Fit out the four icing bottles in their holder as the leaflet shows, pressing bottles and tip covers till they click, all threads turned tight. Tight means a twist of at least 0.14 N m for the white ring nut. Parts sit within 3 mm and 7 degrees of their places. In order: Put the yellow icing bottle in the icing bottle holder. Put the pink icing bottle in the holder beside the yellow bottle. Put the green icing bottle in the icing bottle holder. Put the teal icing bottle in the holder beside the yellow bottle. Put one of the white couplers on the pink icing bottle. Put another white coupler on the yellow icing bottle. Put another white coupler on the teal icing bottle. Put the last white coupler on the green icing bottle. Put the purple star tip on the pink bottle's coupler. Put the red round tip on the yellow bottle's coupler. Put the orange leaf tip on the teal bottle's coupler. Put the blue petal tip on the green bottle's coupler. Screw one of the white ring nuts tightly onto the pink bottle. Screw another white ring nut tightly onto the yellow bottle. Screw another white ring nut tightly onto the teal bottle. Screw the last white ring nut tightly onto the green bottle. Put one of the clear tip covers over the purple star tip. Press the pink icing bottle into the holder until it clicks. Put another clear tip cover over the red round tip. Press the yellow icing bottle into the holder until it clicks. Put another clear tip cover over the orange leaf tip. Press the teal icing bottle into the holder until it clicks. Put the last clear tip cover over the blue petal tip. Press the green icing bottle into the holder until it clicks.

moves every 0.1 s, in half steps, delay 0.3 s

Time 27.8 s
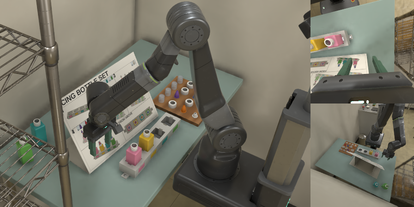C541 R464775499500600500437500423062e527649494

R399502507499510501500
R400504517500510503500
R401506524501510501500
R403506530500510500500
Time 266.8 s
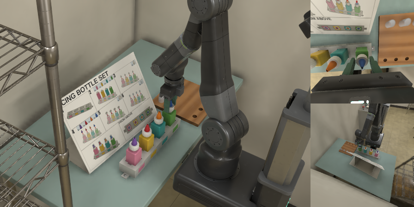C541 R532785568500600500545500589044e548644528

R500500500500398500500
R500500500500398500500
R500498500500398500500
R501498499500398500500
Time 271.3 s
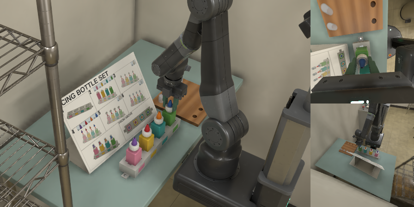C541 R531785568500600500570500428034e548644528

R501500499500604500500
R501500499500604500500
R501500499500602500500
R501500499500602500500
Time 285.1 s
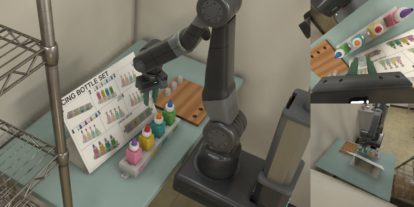C541 R510769552500600501419501442025e554640511

R470494401497466500500
R472500402497466500500
R474506413499474501500
R477508426499482501500
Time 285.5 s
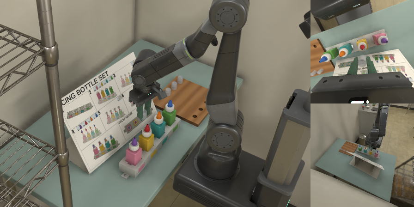C541 R504767531500600501435501424025e559639505

R482510447497490500500
R489510467
R494506484
hold
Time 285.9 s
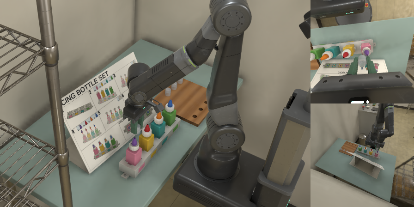C541 R499769515500600501448501415025e557639501

hold
R501500501
hold
hold
R500500503
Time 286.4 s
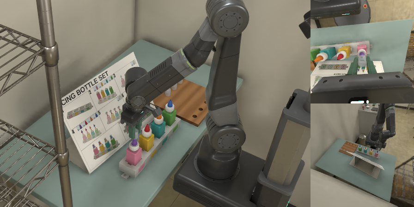C541 R498770513500600500447500415025e556640501

R500502503
hold
R501500501
hold
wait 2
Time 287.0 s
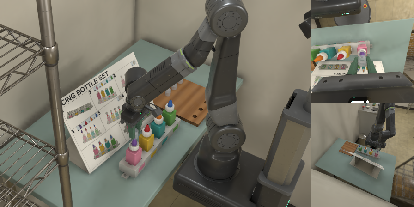C541 R498770513500600500447500415025e555640501

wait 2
R500508500
R500518500
R500526500
R503530500
R501528501
R501522501
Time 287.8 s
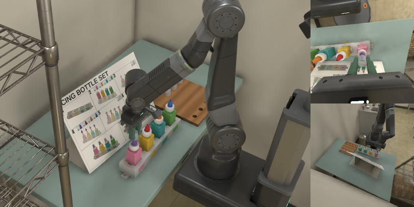C541 R498773513500600500447500415025e552640501

R500518500
R501518499
R501516501
R501518501
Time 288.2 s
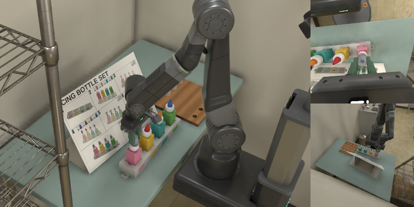C541 R498779513500600500447500415025e546642500

R500518500500500500500
hold
hold
hold
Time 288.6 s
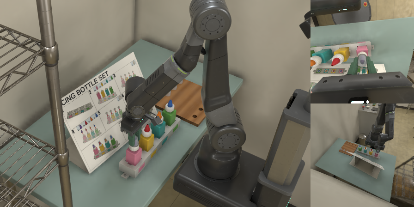C541 R498779513500600500447500415025e544642500

R503508500
R503504500
R503500500
R503496500
hold
R500496500
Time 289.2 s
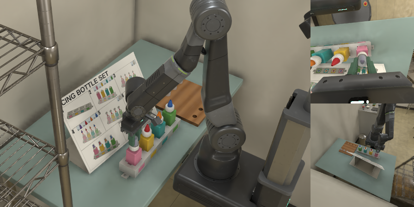C541 R498779513500600500448500415025e545642500

hold
hold
R500496500500500500533
hold
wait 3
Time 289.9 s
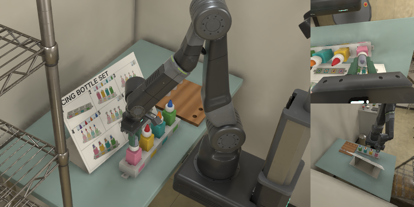C541 R498779513500600500448500415025e545642500

hold
R501508501
R501520501
R500538500
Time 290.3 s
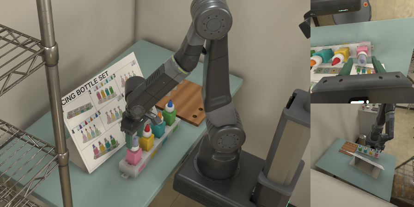C541 R498779513500600500448500415058e545642500

R500556500
R503556500
R503542500
R501522501
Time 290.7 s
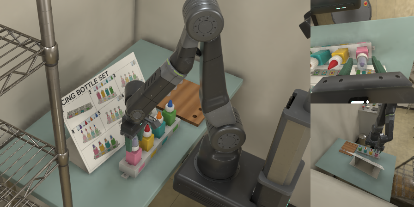C541 R498787513500600500448500415058e536645500

R501508501
hold
hold
R501498499500500500460
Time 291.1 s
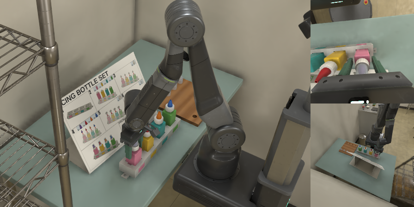C541 R498793514500600500448500415058e528648499

R501500499500500500460
R501500501500500500460
R501500501
hold
R503498500500500500460
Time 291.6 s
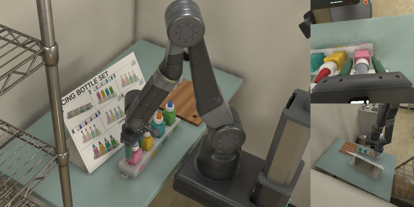C541 R498793513500600500448500415058e528648499

R503498500500500500490
R503498500500500500490
R503496500500500500490
R503488500
R503486500
hold
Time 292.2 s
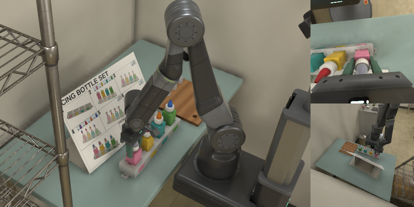C541 R498793513500600500447500415044e528648499

R500500500
R500506500
R500510500
R500512500
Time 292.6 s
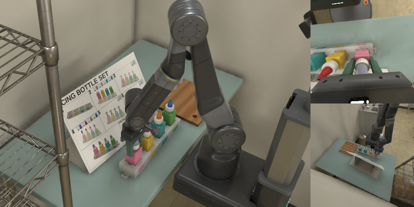C541 R498791513500600500448500415044e530647499

R501512501
R501516501
hold
hold
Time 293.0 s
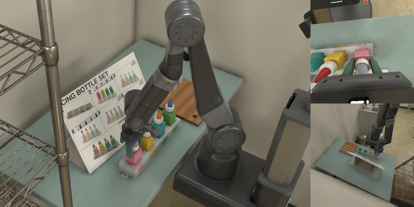C541 R498793513500600500447500415044e528648499

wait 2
R503510500
R503504500
R503500500
R503496500
R501494501
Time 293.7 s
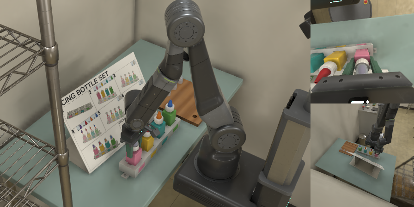C541 R498793513500600500447500415044e528648499

hold
hold
R503494500500498500514
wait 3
R500496500
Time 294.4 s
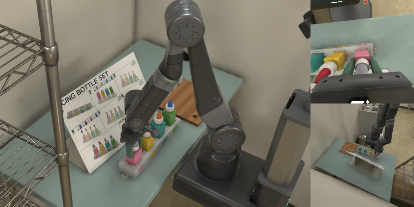C541 R498793513500600500447500415044e528648499

R500500500
hold
hold
R501484501
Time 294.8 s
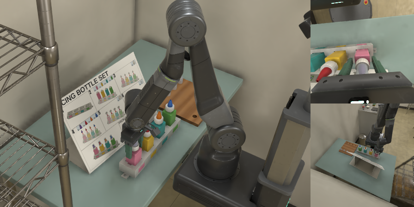C541 R498792513500600500448500415058e529647499

R501466501
R503446500
R501430499
R500428500
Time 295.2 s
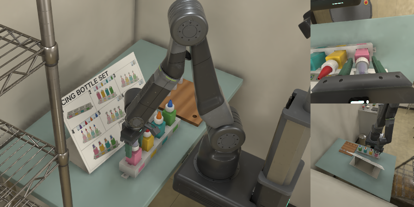C541 R498789514500600500448500415058e534646500

R502436506500500500479
R507448523
R516458545
R524472572
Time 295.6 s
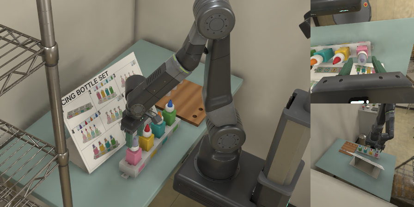C541 R498774514500600500448500415058e551640501

R529482589
R531492598
R533498600
R534504601
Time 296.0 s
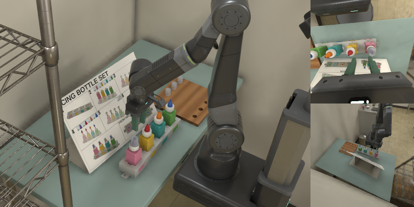C541 R503767528500600499448499415037e559639504

R534506601
R532510600
R534512598
R532516600
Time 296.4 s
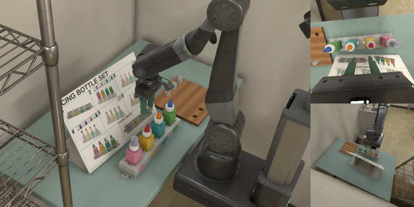C541 R510767549500600499448499415037e557640510

R532518600
R532522600
R533526597
R531530595
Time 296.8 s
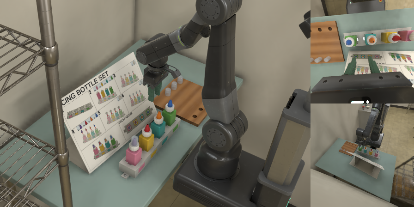C541 R517770570500600499448499415037e551642521

R531534595
R531540592
R529544589
R528552585
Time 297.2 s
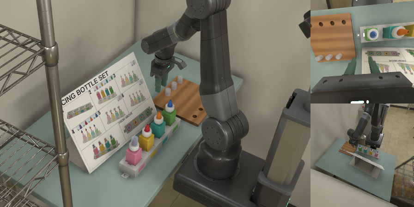C541 R524777591500600499448499415037e546647536

R528558580
R524560567
R517556552
R510542532
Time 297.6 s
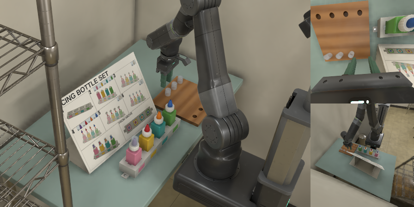C541 R530787610500600499448499415037e543656554

R506528516
R502514506
hold
R500498497
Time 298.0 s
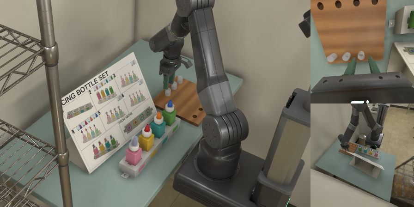C541 R532797618500600499448499415037e541663564

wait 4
R500496494
hold
hold
hold
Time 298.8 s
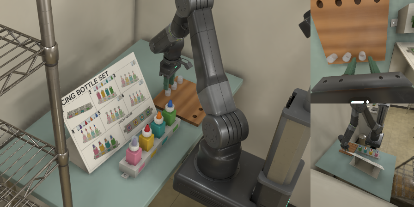C541 R532798618500600500448500415037e541664564

R500512497
R500526497
R500532497
R500528497
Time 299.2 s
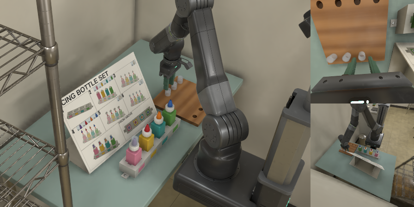C541 R532798618500600500448500415037e541664565

R500522497
R500518497
R501510499
R501502499
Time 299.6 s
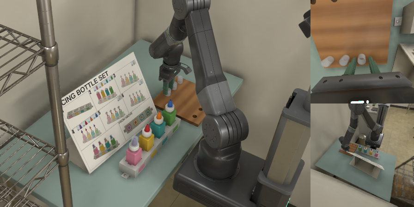C541 R532805618500600500448500415037e539668569

hold
R500498497500500500463
hold
hold
hold
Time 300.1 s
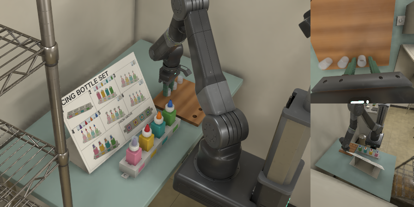C541 R532806618500600500448500415037e539669569

hold
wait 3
R502484496
R499466490
R493446471
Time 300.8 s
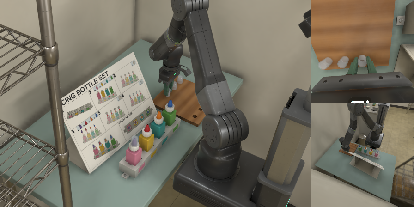C541 R532806618500600500448500415025e539669570

R487436450
R484434431
R479438419
R477444414
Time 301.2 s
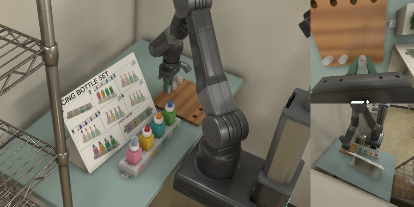C541 R531796612500600500448500415025e541661561

R477450411
R478454410
R477456408
R476458407
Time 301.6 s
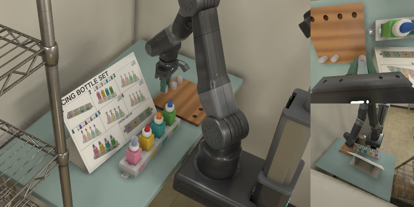C541 R526784595500600500448500415025e543651543

R476462407
R476464407
R474466405
R476470404
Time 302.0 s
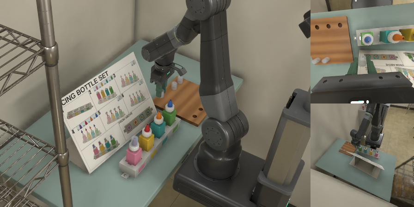C541 R521775575500600500448500415025e549643525

R474476402
R474480402
R473486404
R475496412
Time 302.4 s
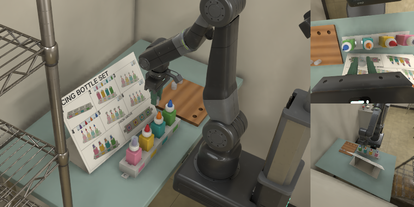C541 R516769554500600501448501415025e557640511

R479506425
R485510447
R490510468
R495508486
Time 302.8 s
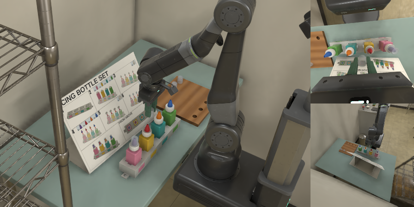C541 R511768536500600501448501415025e562639505

hold
hold
hold
hold
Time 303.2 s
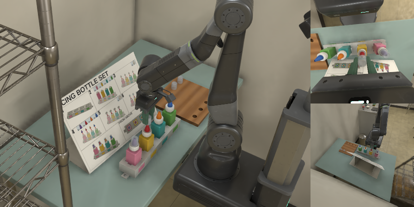C541 R509769531500600500448500415025e561639505

hold
hold
R500502503
hold
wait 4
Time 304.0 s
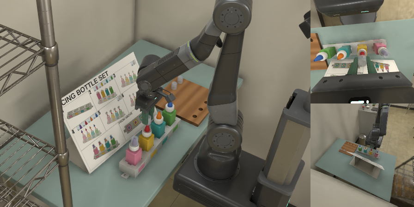C541 R509770532500600500448500415025e560639505

hold
R501508499
R501518499
R501528499
R500530500
R501528501
R501522501
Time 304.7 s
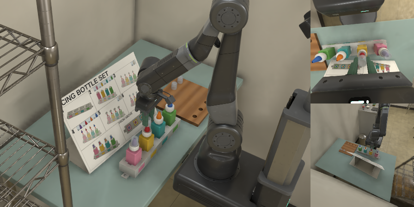C541 R509773531500600500448500415025e556639506

R500518500
R500518500
R501516499
R503518500
